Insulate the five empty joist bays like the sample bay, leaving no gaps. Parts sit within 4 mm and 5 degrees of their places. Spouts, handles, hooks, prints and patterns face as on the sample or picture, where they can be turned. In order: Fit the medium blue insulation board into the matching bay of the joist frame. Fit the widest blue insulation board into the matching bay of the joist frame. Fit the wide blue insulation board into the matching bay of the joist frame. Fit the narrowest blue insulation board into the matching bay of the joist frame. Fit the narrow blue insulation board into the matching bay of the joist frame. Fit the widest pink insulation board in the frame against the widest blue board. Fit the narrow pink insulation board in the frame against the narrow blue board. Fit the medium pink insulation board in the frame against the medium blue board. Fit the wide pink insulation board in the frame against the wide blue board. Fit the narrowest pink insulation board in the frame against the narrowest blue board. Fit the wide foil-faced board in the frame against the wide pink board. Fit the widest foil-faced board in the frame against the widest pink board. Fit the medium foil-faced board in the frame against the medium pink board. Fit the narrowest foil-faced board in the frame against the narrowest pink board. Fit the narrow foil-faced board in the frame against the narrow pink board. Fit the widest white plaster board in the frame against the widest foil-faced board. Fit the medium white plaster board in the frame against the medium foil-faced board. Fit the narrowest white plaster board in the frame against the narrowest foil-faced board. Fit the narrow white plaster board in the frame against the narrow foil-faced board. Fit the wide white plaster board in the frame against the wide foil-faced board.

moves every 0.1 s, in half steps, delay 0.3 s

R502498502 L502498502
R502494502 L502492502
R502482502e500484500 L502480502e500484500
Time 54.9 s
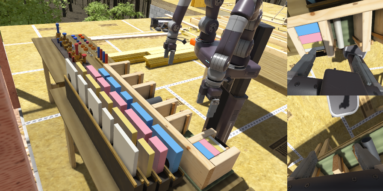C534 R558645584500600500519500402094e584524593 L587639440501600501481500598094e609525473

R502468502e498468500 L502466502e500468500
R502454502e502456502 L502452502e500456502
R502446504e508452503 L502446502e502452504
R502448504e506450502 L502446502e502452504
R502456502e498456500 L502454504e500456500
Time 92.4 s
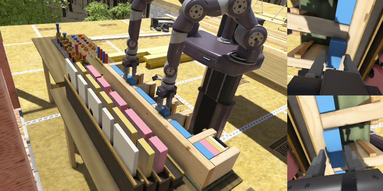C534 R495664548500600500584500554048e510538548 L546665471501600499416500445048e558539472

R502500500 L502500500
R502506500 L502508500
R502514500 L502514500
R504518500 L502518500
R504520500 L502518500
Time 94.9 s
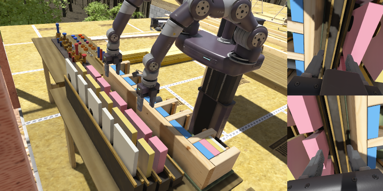C534 R468647519500600500584500554058e509534533 L518648445501600500416501445058e556533456

R489492485 L489492487
hold
R502498502500500500500 L502498502
L502498500
hold
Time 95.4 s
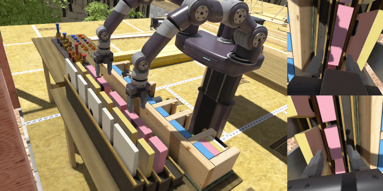C534 R459643509500600500584500554058e507537527 L509644436501600500416501445058e554536451

hold
hold
R502526498500498500500 L504528494
R500554498 L503556488
R500566498500498500500 L503568490
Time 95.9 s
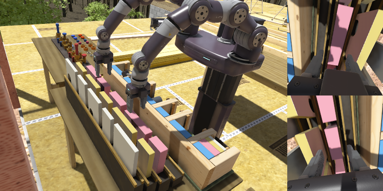C534 R459643509500600500584500554058e506537527 L509644436501600500416500445058e554536451

R500558498 L502558494
R504538500 L502538500
R504516502500500502474 L504518502500500502474
R504502502
hold
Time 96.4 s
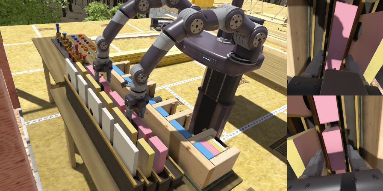C534 R458657509501600500584499555058e504548526 L509658434501600500416501445058e552547449

hold
R502496498 L502496498
R502482500500500500494 L502482500500500500494
R506464502 L504464502500504500500
R520444507 L513442513500520500500
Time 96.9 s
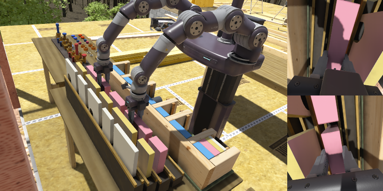C534 R459658509500600501584500555036e504550526 L509659434501600500416500445036e552549449

R537432514 L524428524500538500500
R564434524 L532426536500556500500
R582442531 L537436542500566498500
R592448534 L539448545500572498500
R595450536 L539458545500574498500
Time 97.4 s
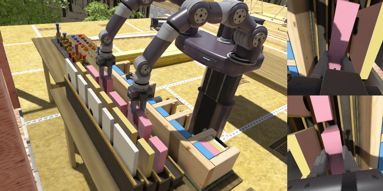C534 R463646511499600500584501555036e507539527 L511647437500600500408500462035e554538451

R599462537 L539470545500574500500
R601474537 L539482545500574500500
R605482539500502498500 L539490545500574498500
R605486539 L539494545500574498500
R605488539 L539494545500572500500
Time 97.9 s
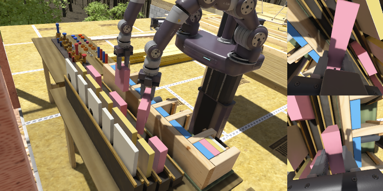C534 R487635520499600500584501555036e520518532 L521636449500600499403500526035e560522458

R603488539 L539492545500572500500
R599488535 L539492543500572500500
R588490532 L539494543502574500500
R566492524 L541494545502574500500
R541496515 L539494545500572500500
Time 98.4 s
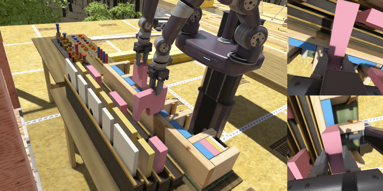C534 R510632529499600500584501554036e532508537 L530634460500600499435501576035e564516465

R520498507 L537494544500572500500
L539494545500572498500
L539494545500572500500
L539494545500574500500
L539494545500574500500
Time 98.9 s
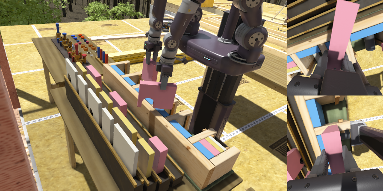C534 R525630534500600500584500554036e539505540 L540633473499600500503500600035e568512473

L539494545500572500500
L539494543500568500500
L535494538500560500500
L526496528500544500500
L515498517500528500500
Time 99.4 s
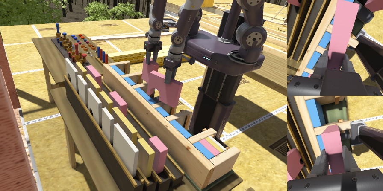C534 R525630534500600500584500554036e539505539 L550632485499600500564501577035e573509481

L509498507500514500500
hold
hold
hold
hold
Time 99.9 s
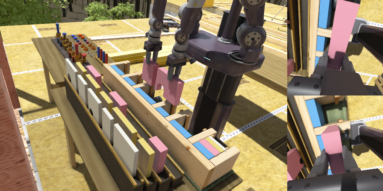C534 R525630534500600500584500554036e539505539 L554631490499600500584501554035e576507485

B500499500
B503491500
B507478500
L498500504500500498500 B511463501
B513453501
L489500511 B514451501
B513456501
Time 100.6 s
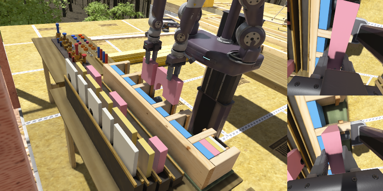C534 R523630536499600501584500554036e536505542 L552631492499600500584501555035e573507488

B510467501
B505482500
hold
hold
hold
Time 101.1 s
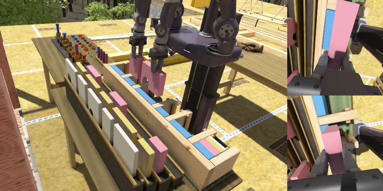C534 R502631553501600499584500554036e518505557 L532631509501600499584500555035e555507503

hold
hold
L494500504500500500500
hold
hold
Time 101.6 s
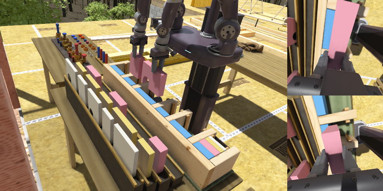C534 R504630552500600500584500554036e517505558 L533631508500600500584500555035e554507504

hold
hold
R504508502 L504508502
R504518502 L506518502500500498500
R506520502 L506522502
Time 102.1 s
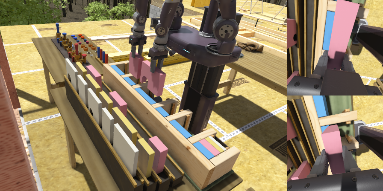C534 R503630553500600500584500554036e517505558 L532631509500600500584500555035e554507504

R508516499 L506518500
R506508498e500510498
Re502504500
R504498500500502500500 L504498500
hold
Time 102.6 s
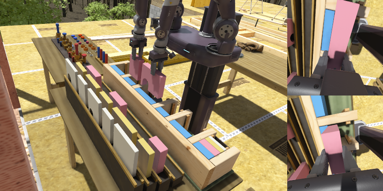C534 R504634553500600500584500554036e515508557 L533635509501600500584499555035e551511505

hold
hold
hold
R502510502 L504510500
R500522502e467520492 L504520500
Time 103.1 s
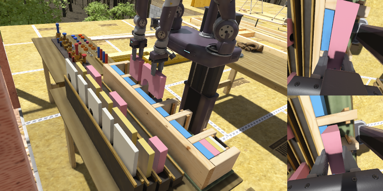C534 R504635553500600500585500553036e515509557 L534636509501600500584499555035e552511505

R500526500e459524487 L502524500
R498524500500498502500e465522488 L502524500
R500524500e473524492 L502526500
R504526500e473526490 L502526500
R504536498 L502536498
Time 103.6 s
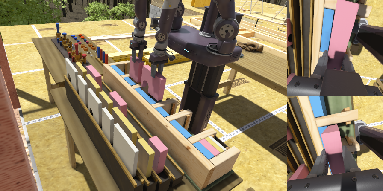C534 R504638553500600500585500553036e509512555 L534639509501600500584499555035e549514505

R502550498 L498552496
R498560496 L496564496498500502500
R496564496498500500500 L496570496
R496566496 L498572496
R498566498 L498570496
